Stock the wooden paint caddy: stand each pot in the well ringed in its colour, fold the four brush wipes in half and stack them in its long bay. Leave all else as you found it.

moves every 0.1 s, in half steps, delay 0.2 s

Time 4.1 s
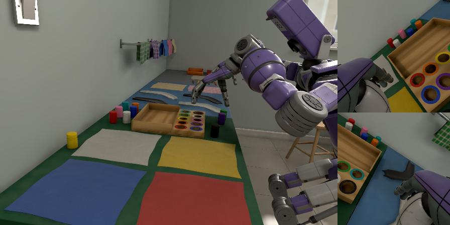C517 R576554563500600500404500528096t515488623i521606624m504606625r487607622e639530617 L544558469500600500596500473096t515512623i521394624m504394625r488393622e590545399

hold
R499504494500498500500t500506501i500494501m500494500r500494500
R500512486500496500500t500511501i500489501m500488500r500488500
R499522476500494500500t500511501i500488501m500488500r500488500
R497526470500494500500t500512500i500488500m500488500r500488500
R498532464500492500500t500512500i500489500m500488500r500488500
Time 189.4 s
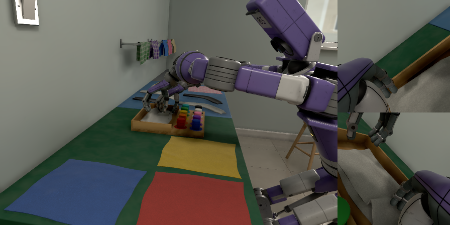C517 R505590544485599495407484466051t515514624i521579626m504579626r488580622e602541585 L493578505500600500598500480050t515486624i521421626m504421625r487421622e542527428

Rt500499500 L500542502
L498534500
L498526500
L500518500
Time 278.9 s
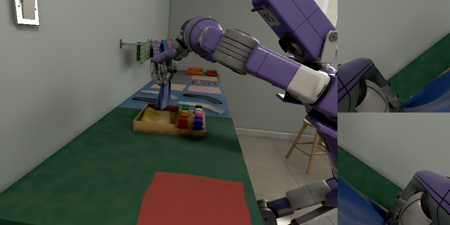C517 R503551538498600494400498509000t515536622i521547625m504544624r487547622e594530560 L497545488497600494599502485000t516468623i521453624m504455624r487453621e546508414

R516504532498498500500e523500511 L516498534498500502500
R513502526e519496508 L515498526
R510500521 L512498519
L505500511
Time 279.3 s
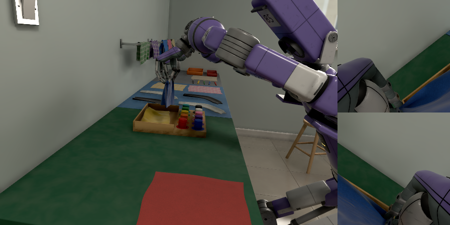C517 R507552545498600493400498508000t515536622i521547625m504544624r487547622e600531563 L500545495497600492599502486000t516468623i521453624m504455624r487453621e549508423

R502502504
L500500500
hold
hold
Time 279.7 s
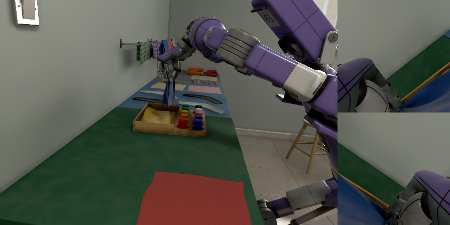C517 R508552547498600493400498508000t515536622i521547625m504544624r487547622e602531563 L501545497497600492599502486000t516468623i521453624m504455624r487453621e551508426

hold
hold
L500498498
hold
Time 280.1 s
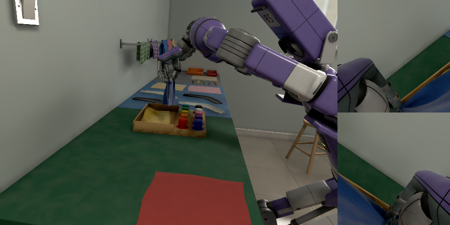C517 R508552547498600493400498508000t515536622i521547625m504544624r487547622e602531563 L502545497497600492599502486000t516468623i521453624m504455624r487453621e551508426

hold
hold
hold
hold
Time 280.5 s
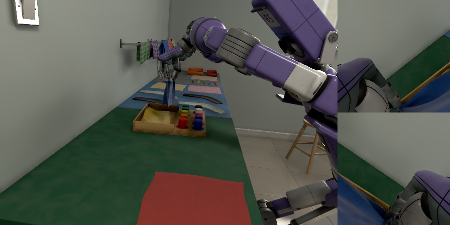C517 R508552547498600493400498508000t515536622i521547625m504544624r487547622e602531563 L502544497497600492599502486000t516468623i521453624m504455624r487453621e551507426

hold
hold
hold
hold
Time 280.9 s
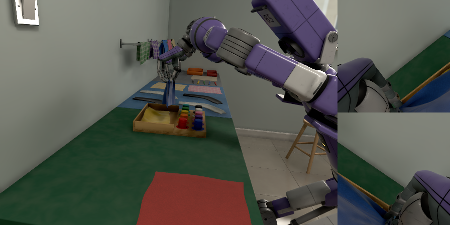C517 R508552547498600493400498508000t515536622i521547625m504544624r487547622e602531563 L502544497497600492599502486000t516468623i521453624m504455624r487453621e551507426

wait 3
R506504503 L504504502
R509510505 L509506505
R515514508498500502500 L513510508498500500500
R517516510 L515512510
R519518512498502500500 L517514512498500500500
R519522510 L519514512498500500500
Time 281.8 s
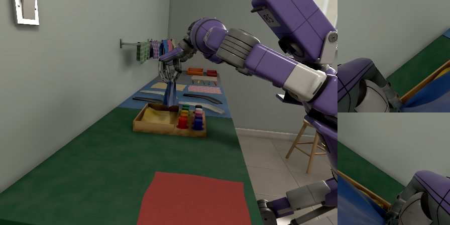C517 R509554548497600492400498508000t515536622i521547625m504544624r487547622e604532564 L503545498497600492599502486000t516468623i521453624m504455624r487453621e551508426

R517522508498500500500 L517518510
R515524506498500500500 L515522506
R512526503 L510526503498502500500e492520499
R508528501 L506526501e490522497
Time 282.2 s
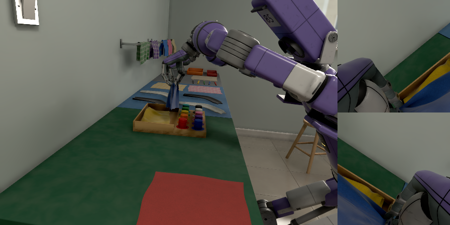C517 R513558550497600491400498509000t515536622i521547625m504544624r487547622e609533566 L507548500497600491599502486000t516468623i521453624m504455624r487453621e551509428

R504526500 L504526498500500500500e491518495
R500522498 L502524496502498500500e491514493
R498518498502498500500 L500522496502498498500
R494514497502496500500 L500520496502496498500
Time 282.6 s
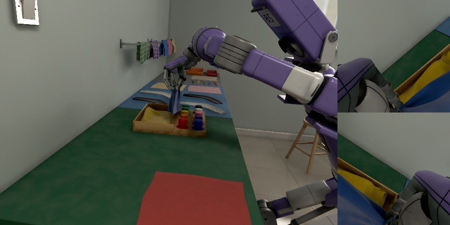C517 R515563550497600491400498509000t515536622i521547625m504544624r487547622e611535567 L508553501497599490599502485000t516468623i521453624m504455624r487453621e549512427

R494512497502496500500 L498516496502496500500
R494510497 L498514496
R496506498502498500500
L500504498
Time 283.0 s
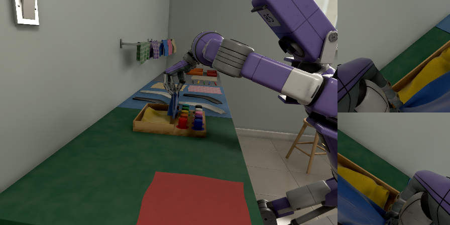C517 R514566550497600491400498508000t515536622i521547625m504544624r487547622e611536567 L509558500497600491599501487000t516468623i521453624m504455624r487453621e548515426

hold
hold
hold
hold
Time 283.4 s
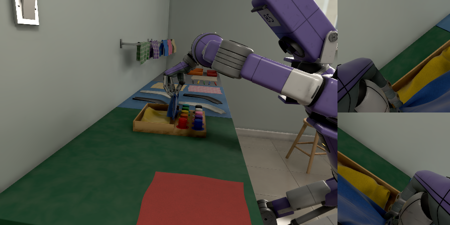C517 R514567550497600492400498506000t515536622i521547625m504544624r487547622e611536567 L508559500497600492599502487000t516468623i521453624m504455624r487453621e548515426

hold
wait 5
R498502498 L500506498502498500500
R496504498502498500500 L499512494
R494506495504498498500 L499518492504498498500
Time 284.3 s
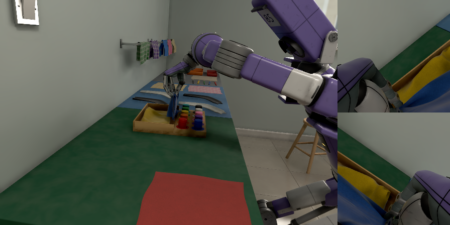C517 R514567550497600492400498506000t515536622i521547625m504544624r487547622e611536567 L508559500497600492599502488000t516468623i521453624m504455624r487453621e548515426

R493508495504496498500 L499520492504498498500
R491508493504496500500 L497522492504496500500
R491508495 L495524491504496500500
R489508495504498500500 L493522493
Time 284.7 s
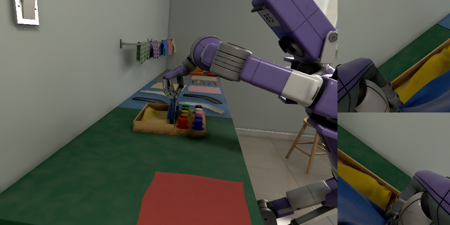C517 R512569549498600495400498504000t515536622i521547625m504544624r487547622e609536566 L508563498498600494599502489000t516468623i521453624m504455624r487453621e546517423

R487508494 L489518493502498498500
R485508494504498498500 L487516494502498500500
R484508496 L487514494504498500500
R484506496502498500500 L488512497
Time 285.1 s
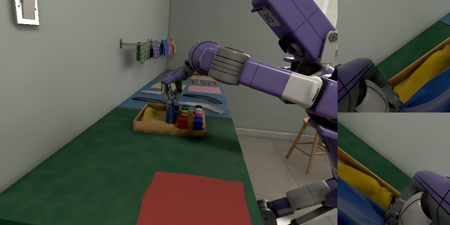C517 R510570548498600497400498503000t515536622i521547625m504544624r487547622e607537565 L506567497498600496600502491000t516468623i521453624m504455624r487453621e545520421

R488506497 L488508497
L492506497
R498502500
hold
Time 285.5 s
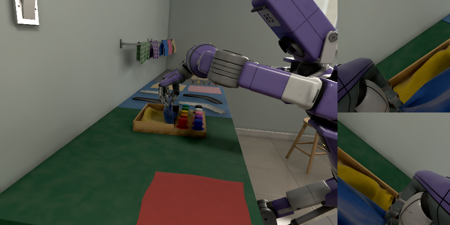C517 R507571547498600498400498502000t515536622i521547625m504544624r487547622e604537564 L504569496498600498600502492000t516468623i521453624m504455624r487453621e544521420

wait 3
R492502499 L492502499
R486504498502500502500 L484506500502500502500
R478506499502502502500 L476510499
R478508501502502504500 L474510499502502504500
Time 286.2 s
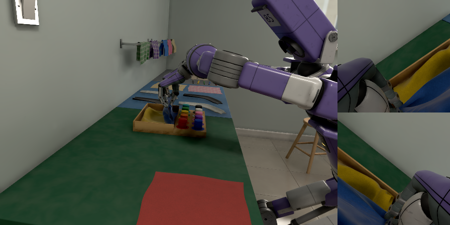C517 R507572547498600498400498502000t515536622i521547625m504544624r487547622e603537564 L503569496498600498600502492000t516468623i521453624m504455624r487453621e544522420

R474510501502502504500 L472510501502502504500
R474512501501502506500 L470512501501502506500
R474512499501502506500 L472514501501502506500e496524500
R476512501503502506500e489500495 L472516501501502506500e496530500
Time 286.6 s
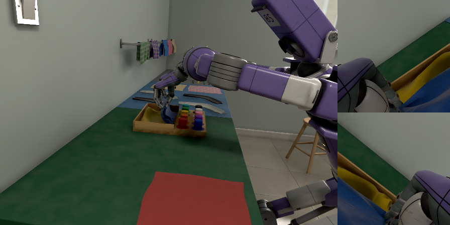C517 R502573547496600499400496503000t515536622i521547625m504544624r487547622e600538563 L498572496495600499600504491000t516468623i521453624m504455624r487453621e543524420

R476512501503502506500e491498495 L472516501501502506500e498524500
R478510501501502508500 L474514501503502508500e498516500
R480516502501502508500 L476518501503502508500
R478516501501502508500 L474518501501502508500
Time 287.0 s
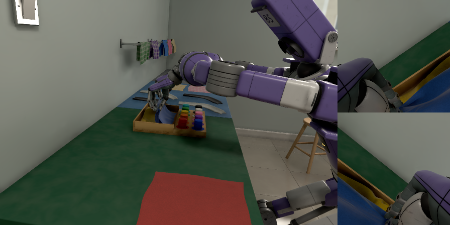C517 R496575547491600501400491505000t515536622i521547625m504544624r487547622e597538562 L492574496491600500599509490000t516468623i521453624m504455624r487453621e543529421

R478516501501502508500 L474516501501502508500
R480516502501502508500 L477516503501502508500
R482514502501502508500 L482516502501502506500e500524502
R484514502 L484516502501502506500e500526502
